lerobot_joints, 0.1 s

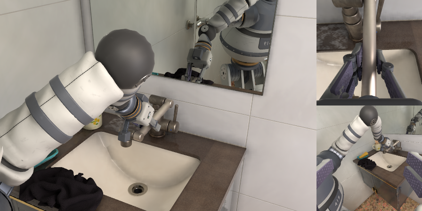R joints 143 75 75 123 3 -49 120, 291 -86 1126, -10 99 -7, 97 8 -21, 120. L joints 145 -3 -57 116 127 -35 -98, 417 555 871, 51 48 -71, 68 -73 0, 21. Torso joints 400. Camera 176 -236 1353, 28 85 -45, 95 -31 0
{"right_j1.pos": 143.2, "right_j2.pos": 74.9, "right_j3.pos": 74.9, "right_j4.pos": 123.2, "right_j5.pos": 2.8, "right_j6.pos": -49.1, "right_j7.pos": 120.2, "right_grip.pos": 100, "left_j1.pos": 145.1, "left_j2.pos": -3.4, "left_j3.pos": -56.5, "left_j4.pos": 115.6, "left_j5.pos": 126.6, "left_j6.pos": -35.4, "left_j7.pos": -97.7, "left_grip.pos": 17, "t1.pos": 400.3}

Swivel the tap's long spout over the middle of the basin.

{"right_j1.pos": 143.1, "right_j2.pos": 74.9, "right_j3.pos": 74.9, "right_j4.pos": 123.1, "right_j5.pos": 2.8, "right_j6.pos": -49.1, "right_j7.pos": 120.1, "right_grip.pos": 100, "left_j1.pos": 144.9, "left_j2.pos": -4.7, "left_j3.pos": -55.6, "left_j4.pos": 115.2, "left_j5.pos": 127.7, "left_j6.pos": -32.9, "left_j7.pos": -95.5, "left_grip.pos": 9, "t1.pos": 400.4}
